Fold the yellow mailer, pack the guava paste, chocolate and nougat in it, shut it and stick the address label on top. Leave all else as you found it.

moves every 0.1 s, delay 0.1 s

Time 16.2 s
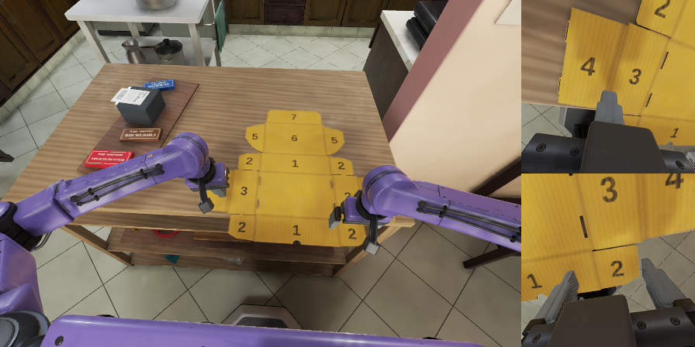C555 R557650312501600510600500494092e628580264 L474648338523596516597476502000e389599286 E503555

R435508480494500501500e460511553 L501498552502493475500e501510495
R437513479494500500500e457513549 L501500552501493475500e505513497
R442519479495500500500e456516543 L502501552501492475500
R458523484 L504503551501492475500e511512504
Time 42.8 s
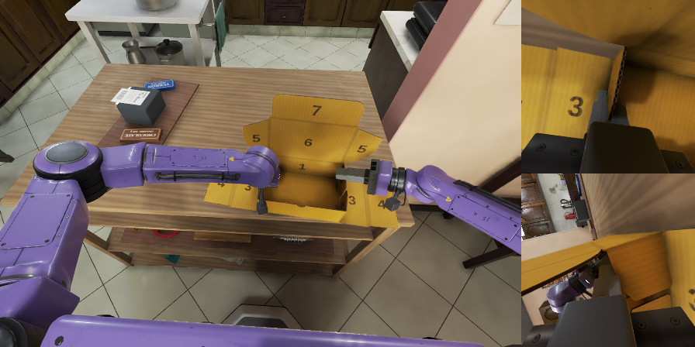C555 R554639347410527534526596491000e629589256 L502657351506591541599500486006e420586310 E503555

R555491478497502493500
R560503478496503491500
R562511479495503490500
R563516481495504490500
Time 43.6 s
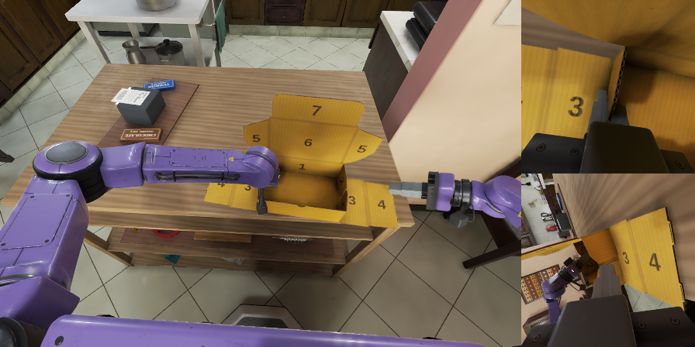C555 R590641334419545537540590481000e634578239 L502657351506591541599500486006e419586310 E503555

R532545491496503490500 L498500502500499488500
R503539499497502492500 L498500502500500488500
R478522507499501495510
R471494510504498499500
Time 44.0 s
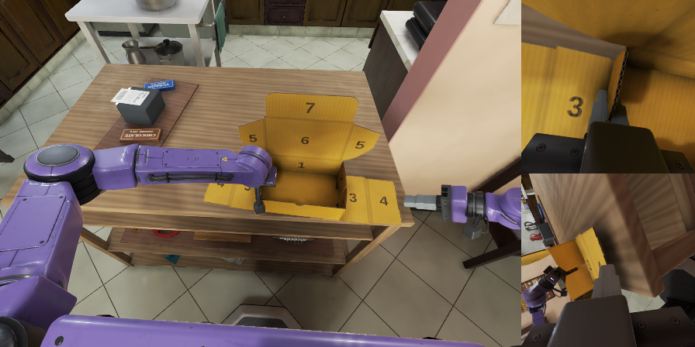C555 R602653331425554537549584476000e634579239 L501657351513591540599492487006e415586309 E503555

R478472510509495501533 L500501500
R486462508514491502500
R487462507518488502538
R482471507519487500500
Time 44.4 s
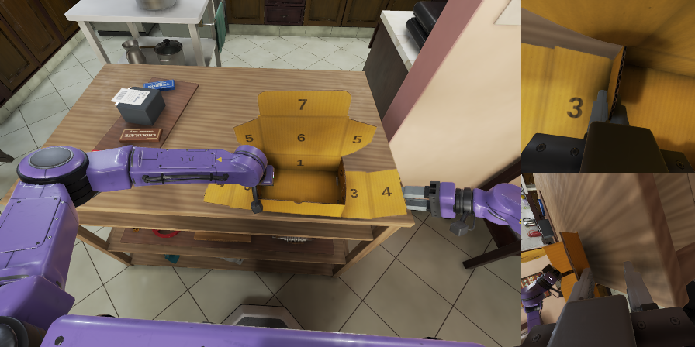C555 R595648334423552538550585484043e634578240 L501656351516590540598488487006e414587308 E503555

R473481508519487498516 L500501500
R460495510516487498500e497510513 L500501500500499501500
R450507512513487499500e496517520
R445515512510488500500 L500501500500499502500
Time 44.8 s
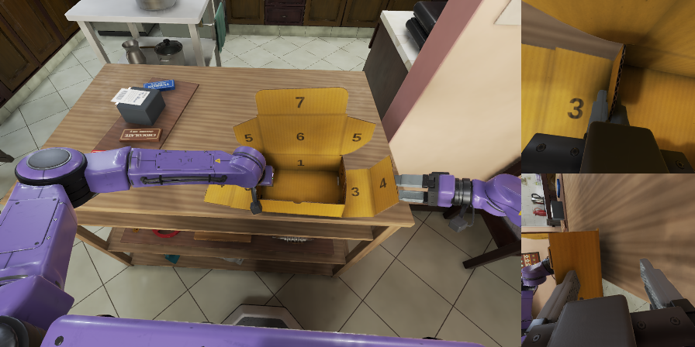C555 R588641336419545536551585508087e634579241 L501656351518590541598487486007e413587308 E503555

R446515512508489499492 L500502500500500503500
R454500510508494495500 L500503500501500505500
R463484509507499491493 L501504500501500508500
R468479508507504486500 L501505500501500509500
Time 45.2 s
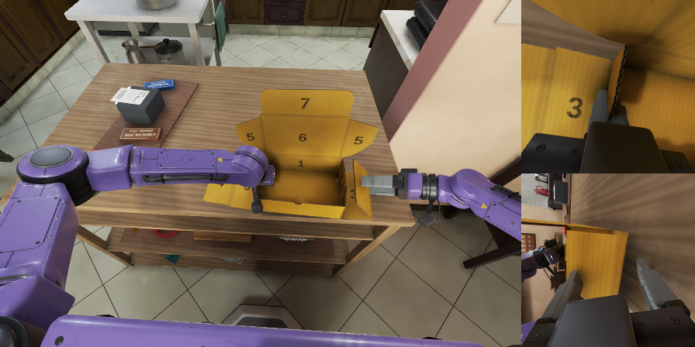C555 R571644340415543531551583523079e632584249 L501656351515590541599490486006e414586308 E503555

R466484507506507482497 L501505500501499509500e515503504
R461496508504508481500 Le513504503
R462504509501509480493
R471508507499510480500e495499519
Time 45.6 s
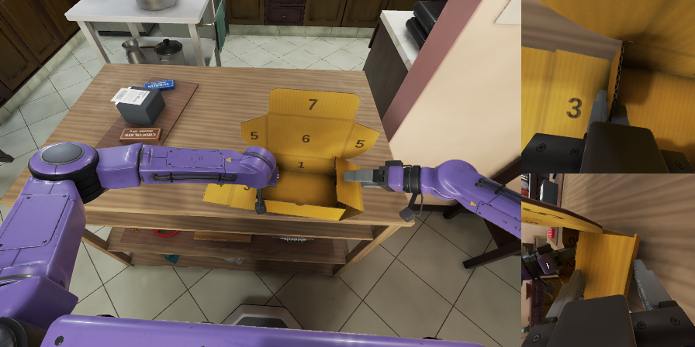C555 R561639342426555538566571525071e632581249 L502656351507590543599499486007e418586310 E503555

R482510506498511479496
R492511505497511479500
R498511505497512478493
R501512505497512478500
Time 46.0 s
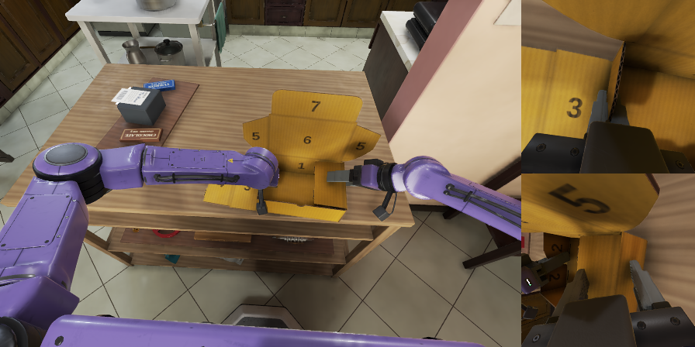C555 R554642344445571544582554516061e631581255 L502656351506590543599500487007e419587310 E503555

R501514505497512478494
R503517506496512478500
R503520506496512478496
R504521507496512478500
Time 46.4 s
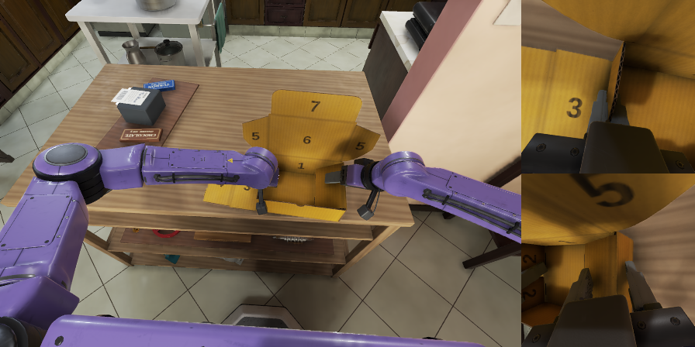C555 R554646345469583547594533503049e629580262 L502657352506590543599500487007e419587310 E503555

R504523507497512478497
R505519506497511480500
R505517505498509483496
R505510503498506488500
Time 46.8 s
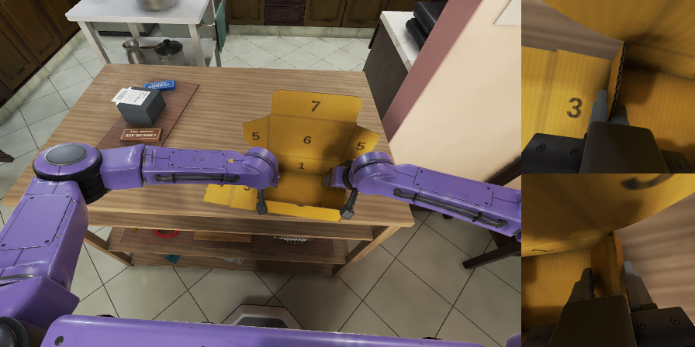C555 R555652347496589546599510490043e623582273 L502656351506590543599500487007e419587310 E503555

R505508502499503494490
R509504501499501497485e501504498
R511503500499500500490
R512502499499500499490
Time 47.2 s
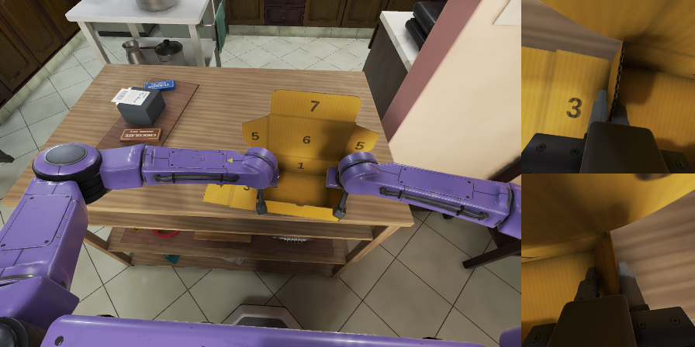C555 R556653347506589545599501485030e620582277 L502657352506590543599500487007e419587310 E503555

R512501500499500499490
R510501500499501498490
R508502500499501497490 L500505500
R506502500499501497490
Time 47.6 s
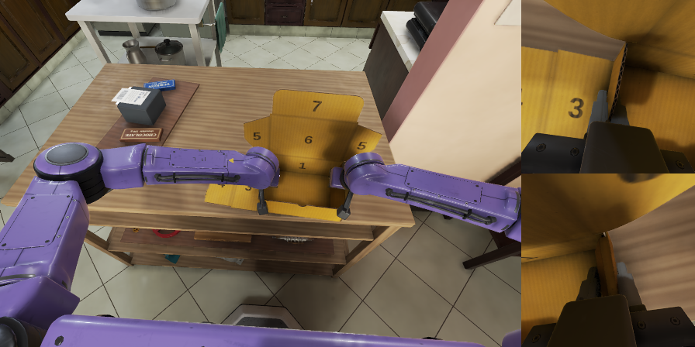C555 R558652347504589546599503485026e622582274 L502656351506590543599500487006e419587310 E503555

R506502500499500497490
R506502500499500497490
hold
hold
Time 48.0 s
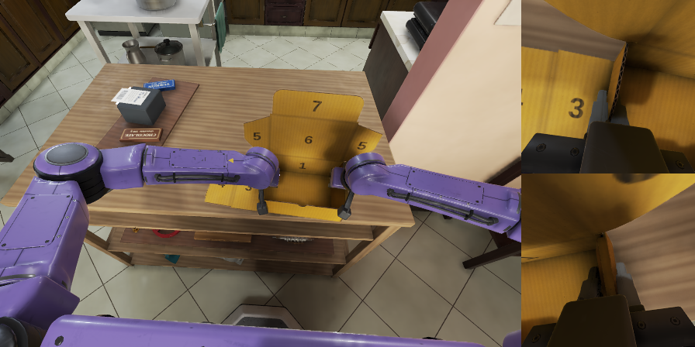C555 R558652347504589546599504485024e622582274 L502656351506590543599499487006e419587310 E503555

R506503500498501496500
R506503501498501496510
R503503502498500496504
R500503504499499497490
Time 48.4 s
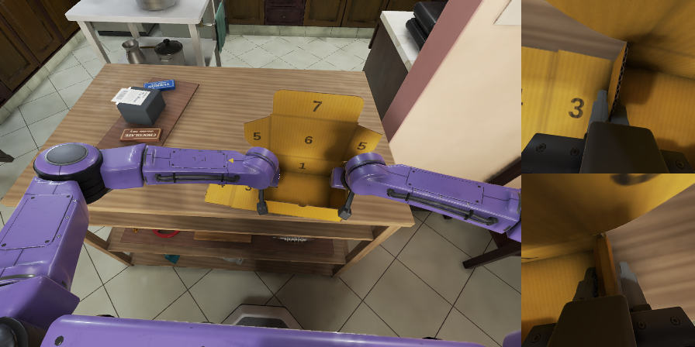C555 R559653347505589546599502485035e622582274 L502656351506590543599500487006e419587310 E503555

R501502504499499498468
R504501503
R505501502
hold
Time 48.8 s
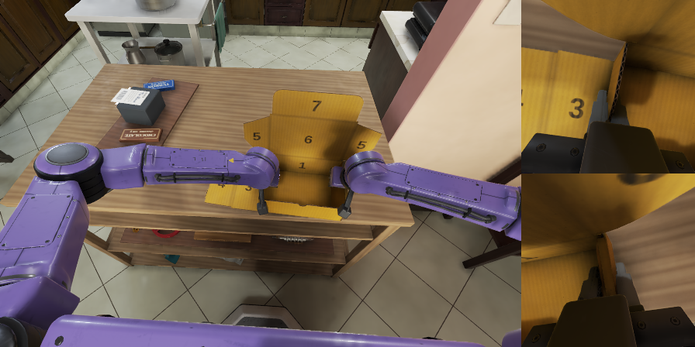C555 R558653347504589545599503486023e621582275 L502656351506590543599500487006e419587310 E503555

hold
R504502501
hold
hold
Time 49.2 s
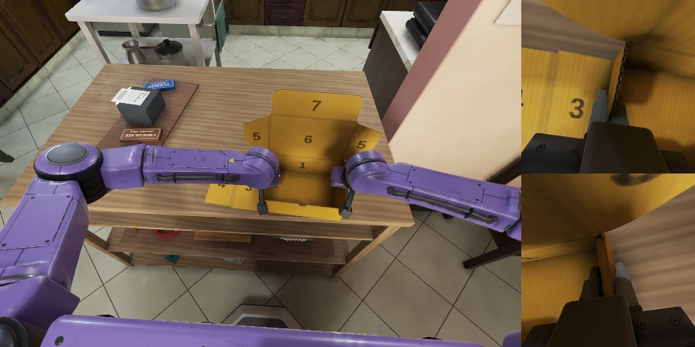C555 R559652347504589545599503486021e622582274 L502656351506590543599500487006e419587310 E503555

hold
R503503501499500497510 L498505500500500500538
R501503501499500497505
R500503501499500497490 L498503499
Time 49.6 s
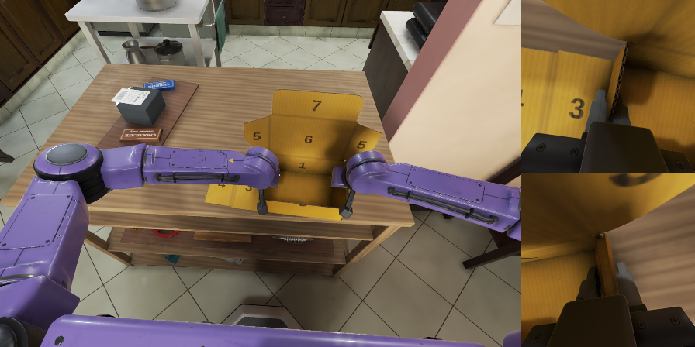C555 R559653347504589545599502487030e622582274 L502657351506590543599500487026e419587310 E503555

R500501501500500498474 L498489493
R503501500 L497475487
R503501500 L496460485499500496500
L494454485497500491500e473481493
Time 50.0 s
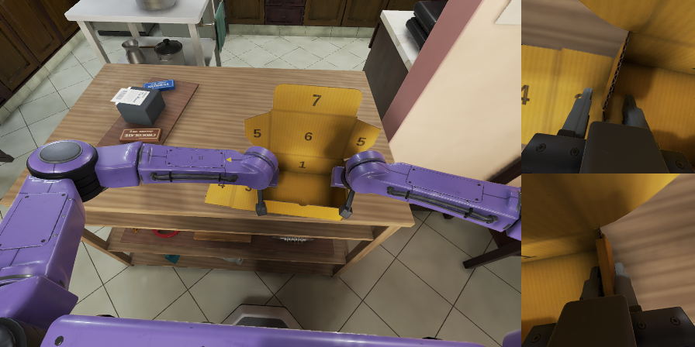C555 R559653347504589545599502487020e622582274 L501653349506590543599500487044e418585310 E503555

L488454491494499485500e459488485
L480460496492499481460
L469474502491499478460
L460489506491499477460
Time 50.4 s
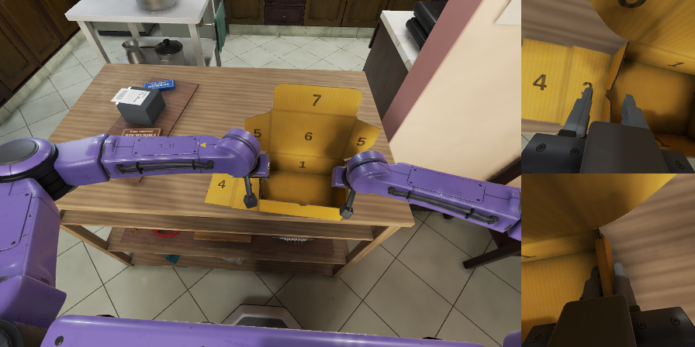C555 R559653347503589545599503487018e622582274 L497639346520591537598483488028e407580306 E503555

L454502508491498477487
L451509508490498477500e448512452
L450512509490498477500e455512452
L450512509491498477500
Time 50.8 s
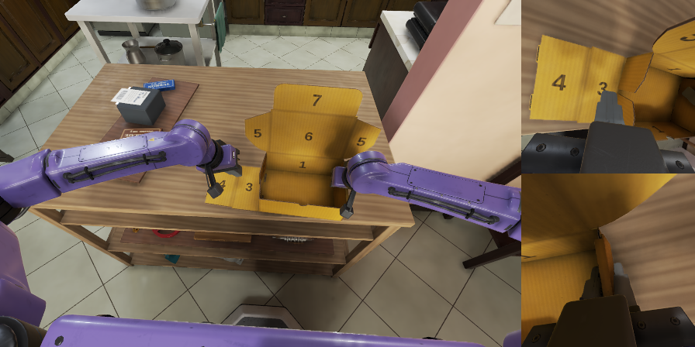C555 R559653347504589545599503487018e622582274 L483639348542586528591458493000e389582294 E503555

L450512509492498477500
L450513509492498477500
L452516509491498477500
R502501500500501498500 L455521509491498477500
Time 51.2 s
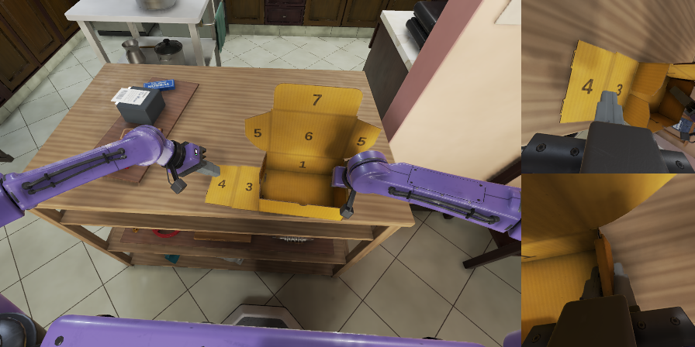C555 R559652347504589545599503487018e622582274 L467643350562576520577437500000e378584280 E503555

R503499500500501504500 L465530508492498477500
R504497500501501509500 L479536505493498478500
R504497500501501510500 L505530502495499483500e509526503
L528515501498500490510
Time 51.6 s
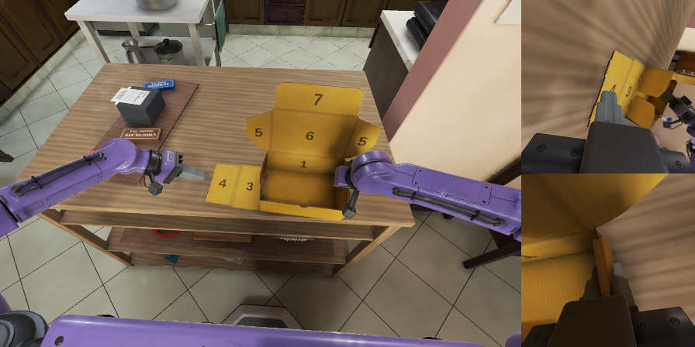C555 R560652347500589546599507486015e623581272 L457652352578560515560420508000e376589274 E503555

L532491501503503494500
L524471503508506494540
L520462502513510493535
L517463502517512493538
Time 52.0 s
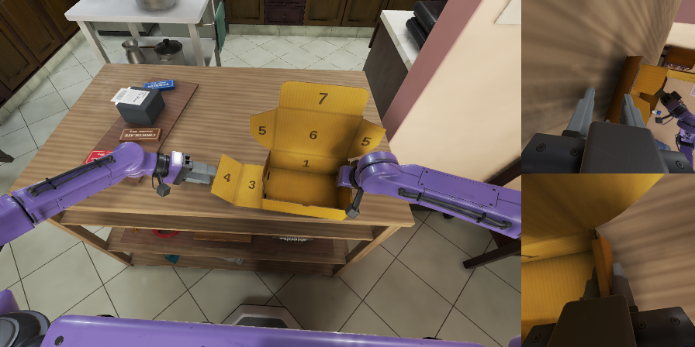C555 R561652347499589546598509485015e624581270 L465648353584552514552415501043e378593277 E503555

L522471501519513495500
L531481499519513497516
L543495498516513498500e516516515
L552506497514513498500e524522522
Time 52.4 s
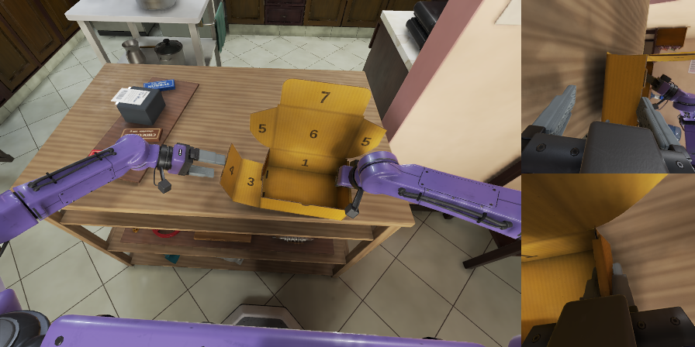C555 R561652347497589546598511486015e624581270 L473641354589545512546414477088e381594279 E503555

R498499500500500501500 L556514496510513498500e529525524
R498500500500500499500 L554514496509511500492e529520524
R498501500499500496500 L546499496509506503500
R497502500499500493500 L537484497510501507492
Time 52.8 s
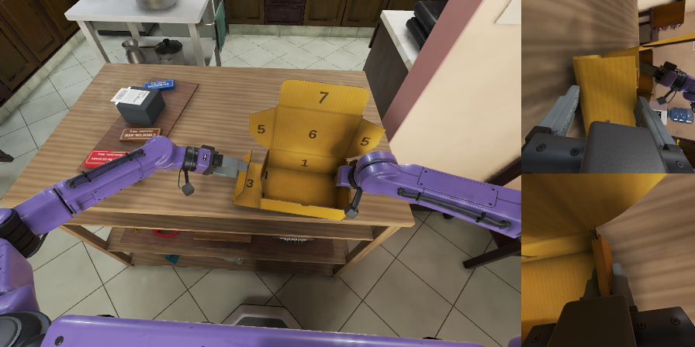C555 R561652347498589546599509486015e624581270 L488645353590543505542416464081e387600284 E503555

R494501500499499493500 L535478496511496511500
R497501500499500493500 L534484498511493515500
L537495498509491517497e514469526
L538504498506491518492e523469531
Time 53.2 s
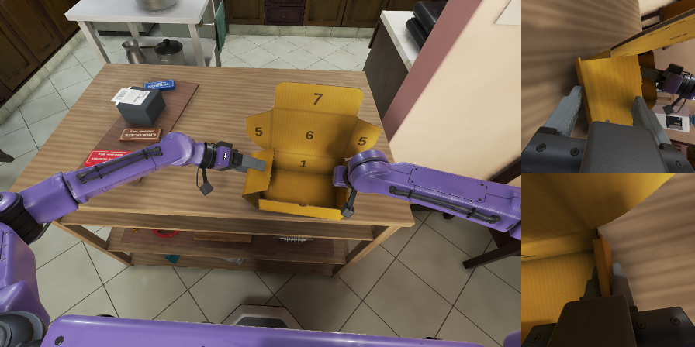C555 R560652348505589545599502486015e622581274 L499640352584553514553427457070e390595290 E503555

R499502500500499498500 L529509498504490520500e526470530
L518511499503490521495
L507511501503489522500
L504512502503488522494
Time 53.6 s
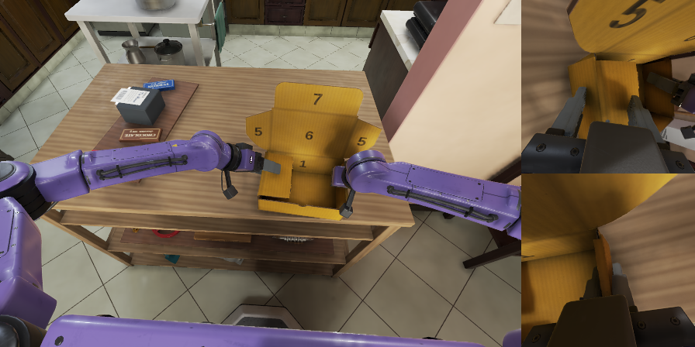C555 R560653347505589545599501486015e621581274 L507642352568569525572443460060e397586299 E503555

L502513504503488522500
L502515504503488522493
L500519505503488522500
L500522505503488522496e537496517
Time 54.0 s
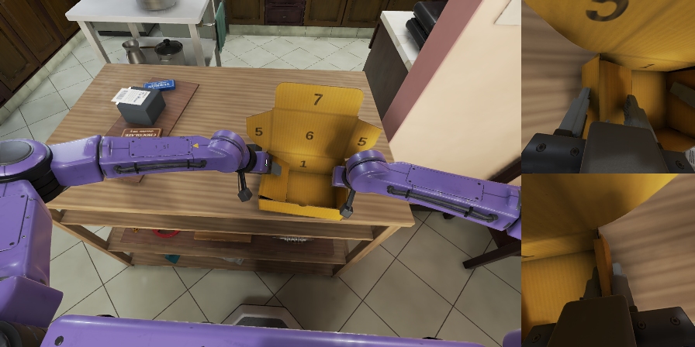C555 R560653348506589545599501485015e622581275 L508645353545582536588464469049e405579306 E503555

L499523506503488522500
L499524507503489521497
L498520506503490519500
L498517505502491516496
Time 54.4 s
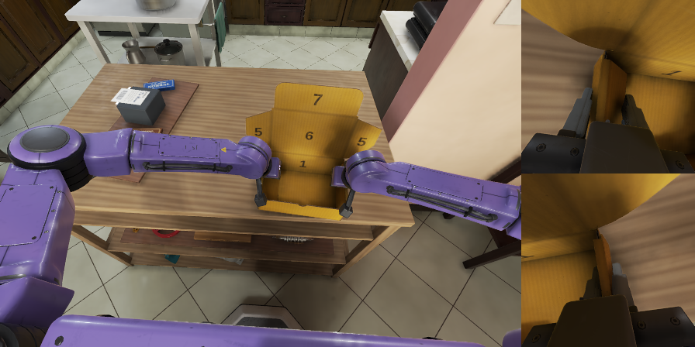C555 R560653348506589545599501486014e621581275 L507651354520588543597488480044e417577311 E503555

L497511504501494510495
L496508502500497505490
L493506503500499502490
L490504502500499500490
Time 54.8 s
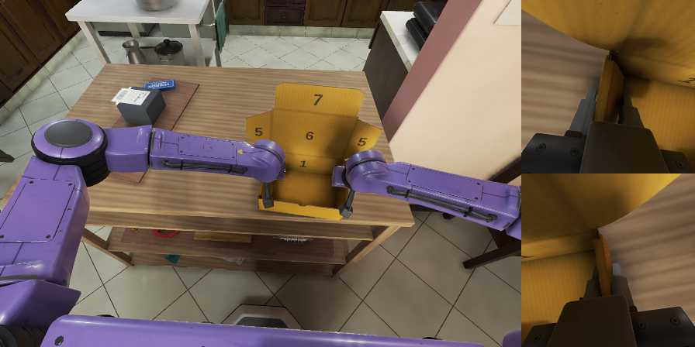C555 R560653348506589545599500486014e622581275 L506653355507589545599500486033e425576313 E503555

R500501500 L488502503500499500490e488503497
R502501499e502502497 L488502503500499500490e489503497
R503501499 L488502503500499501490
L490502503500500502490
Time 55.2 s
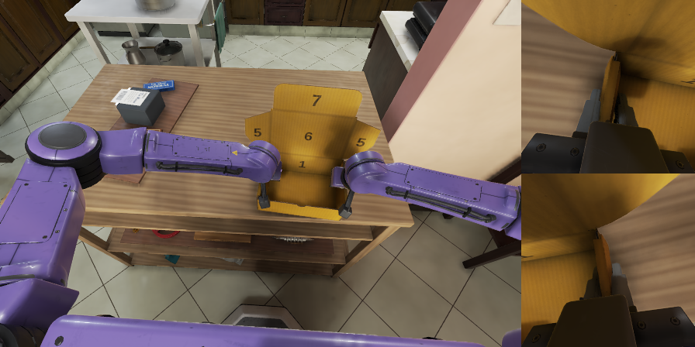C555 R560653347506589545599500486013e621581275 L504653355508589545599498486023e422577312 E503555

L492502503500499503490
L493502503500499503490
L493503503500499503490
L493503503500499504491
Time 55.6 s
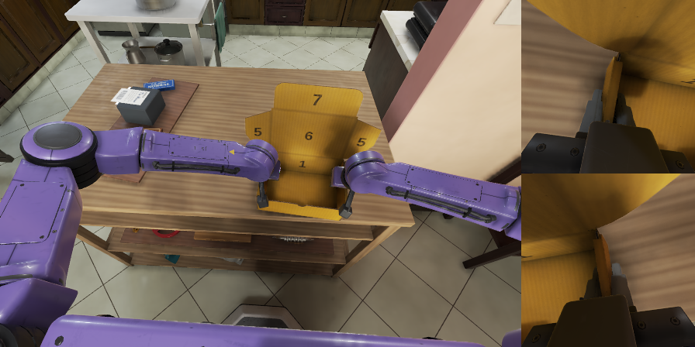C555 R560653347507589545599500486013e621582275 L503653355509589545599497485018e421576312 E503555

L493503503500499504500
hold
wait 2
L497503505500500504510
L500503506500500504491
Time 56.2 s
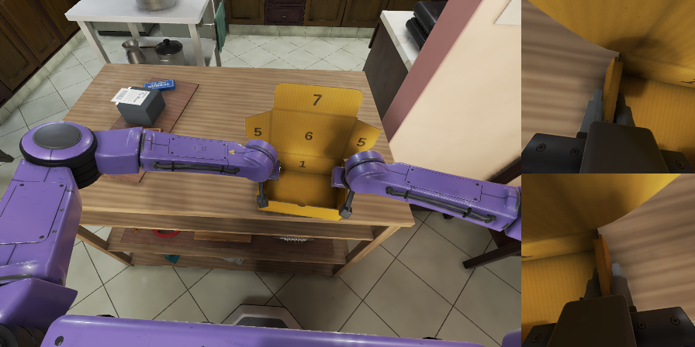C555 R560653347507589545599500486013e621582275 L503653355509589545599497485018e421576312 E503555

L501502506500501502471
L495501506
hold
hold
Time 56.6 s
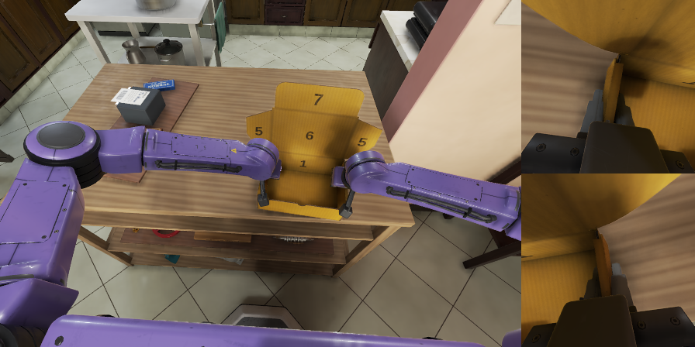C555 R560653347507589545599500485013e621582275 L504653356509589545599498484016e422576312 E503555

L493501503
hold
hold
L496502502500499502510
L499502502500499502492
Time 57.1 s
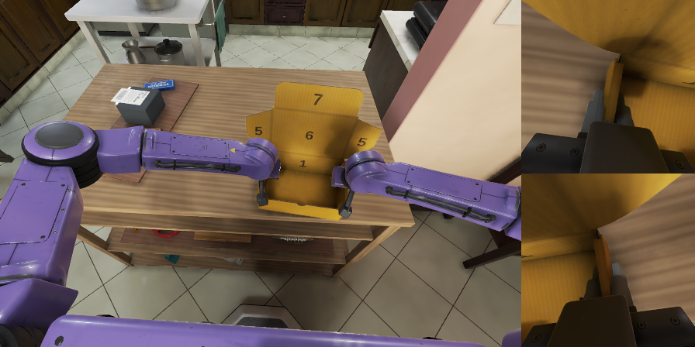C555 R560653347507589545599500485013e621582275 L503653356509589545599498484018e422576312 E503555

L500501501500500502473
L496501502
hold
L493501502
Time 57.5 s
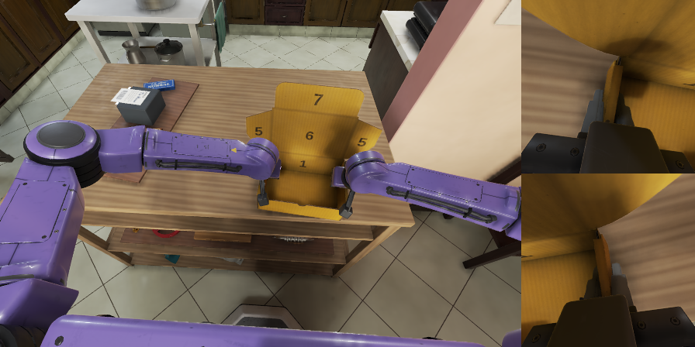C555 R560653347507589545599500485013e621582274 L504653356508589545599499485016e422576312 E503555

hold
L494501502
hold
hold
L497502502500500501510
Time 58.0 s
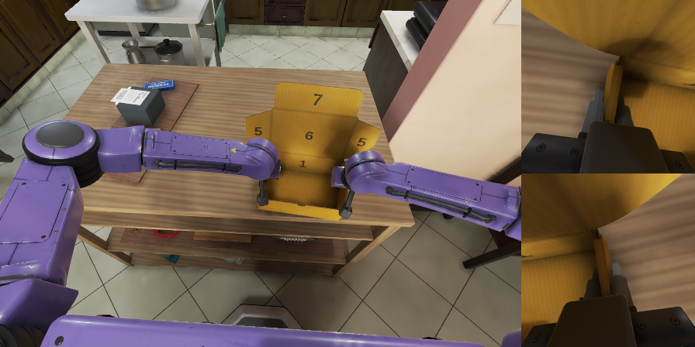C555 R560653347507589545599500485013e621582274 L503653356508589545599499485015e422576312 E503555

L499502502500500501492
L499501501500500501490
L495501502500499502485
L494500502
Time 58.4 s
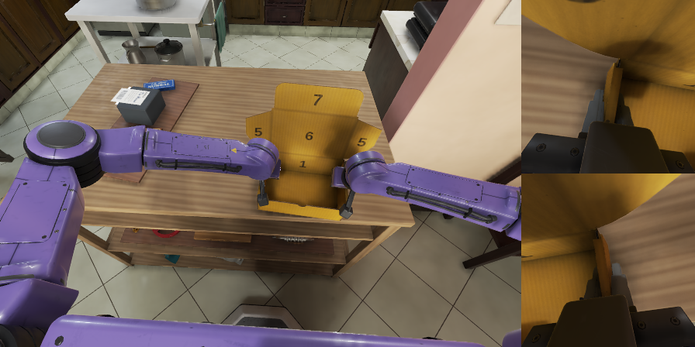C555 R560653347507589545599500486013e622582274 L503653356508589545599499485015e423576312 E503555

hold
L494501502500500501500
L495501502
hold
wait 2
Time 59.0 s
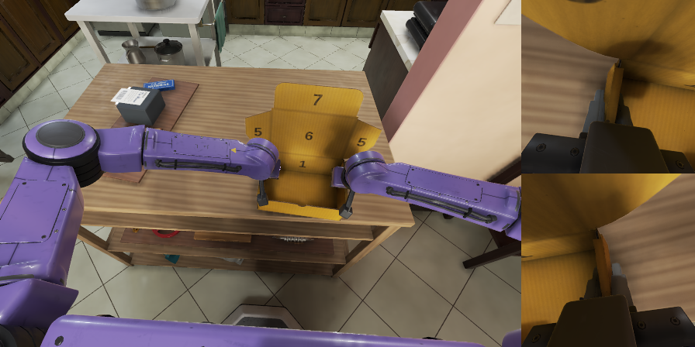C555 R560653347507589545599500486013e621582274 L503653356508589545599499485013e422576312 E503555

hold
R502504501500500500508 L498504501500500501508
R500507502500501500500 L499507501e501506500
R500510502 L500509501e502508500
R500513502 L500513501
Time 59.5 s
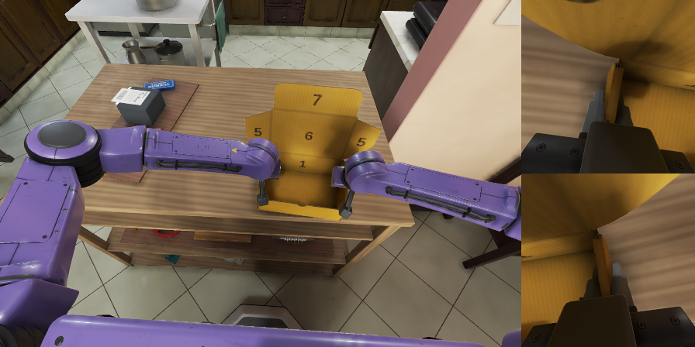C555 R560653348507589545599500485014e621582275 L503653357507589545599500485014e423576313 E503555

R500516502499500500508 L500516501
R500519502499500500500 L500519501
R500519502 L500521501499500500508
R500519502 L500522501
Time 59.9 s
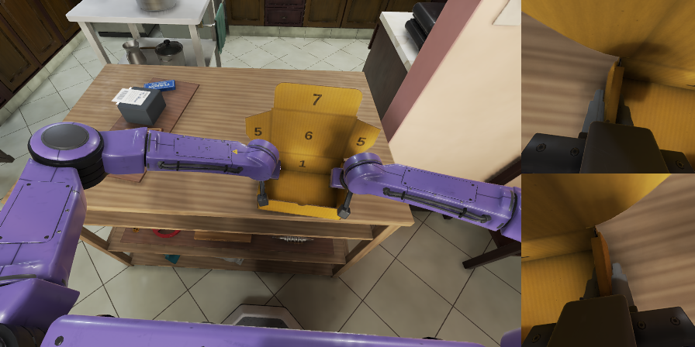C555 R560655349507589545599500485014e621583277 L503654358507589546599500485015e423577314 E503555

R500520502 L500522501
R500521502500500500510 L500522502500500500510
R500522503500500500508 L500523502501500500507
R501522503 L499523503
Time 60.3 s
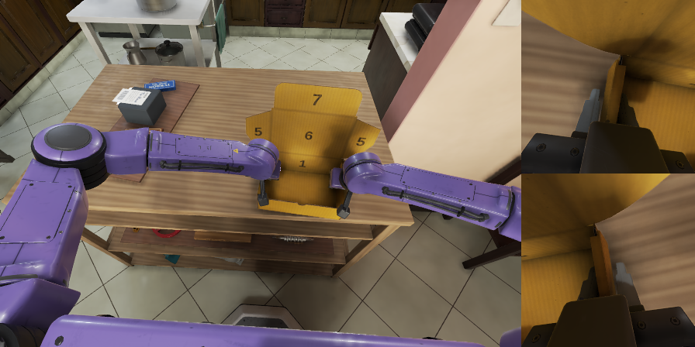C555 R560656349506590544599500485024e621583278 L504656358507590543599499485025e424578314 E503555

L499523503
R502522504
L499523504
hold
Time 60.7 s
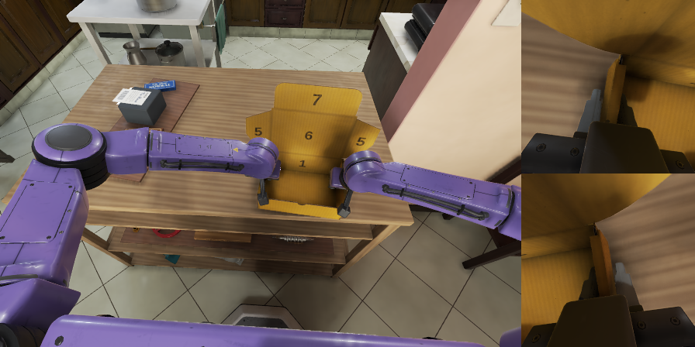C555 R560656349505591542599501485022e621583278 L504656358508591541599499485022e424578315 E503555

hold
hold
R502507505504500498512 L499508504505499501512
R502494505 L499495504e495497499
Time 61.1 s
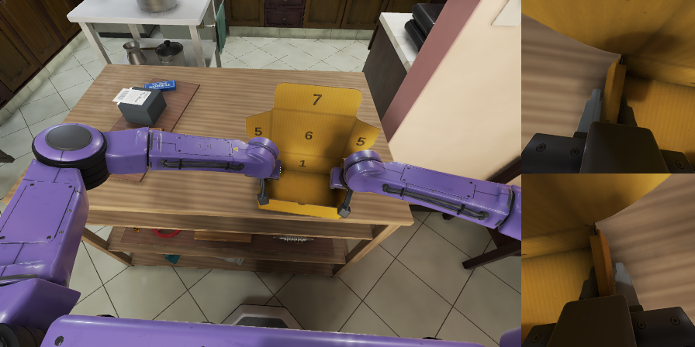C555 R560656349505591542599501485022e621583278 L504656358508591541599499484022e424578315 E503555

R501492505 L499493504
R501492505
L500496503
hold
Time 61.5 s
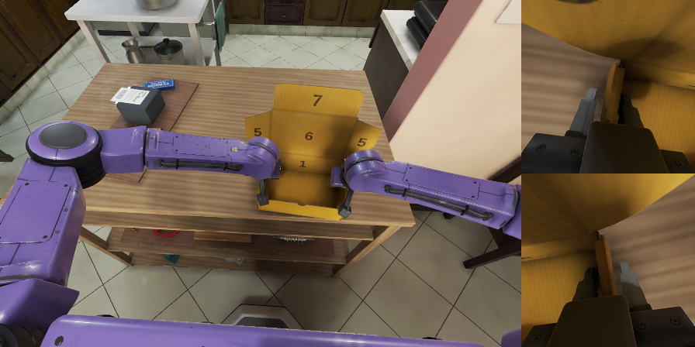C555 R559654347506590544599500486034e621582275 L503654356507590543599500485034e423577312 E503555

R501499500
hold
hold
hold
hold
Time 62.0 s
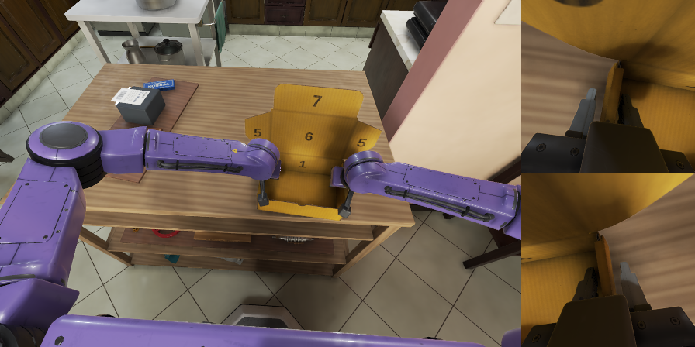C555 R560653348507589545599500485034e621582275 L503654357507589545599500485034e423577312 E503555

hold
L500501499
R500500499 L500500498
L499499497
hold
R499500499
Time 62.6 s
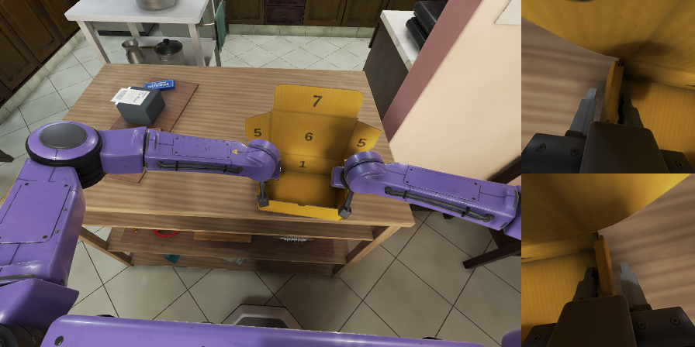C555 R560653347507589545599500485034e621582275 L503654356507589545599500485034e423577312 E503555

hold
hold
hold
R500479500 L500500500500500500466
R500457500e505487495
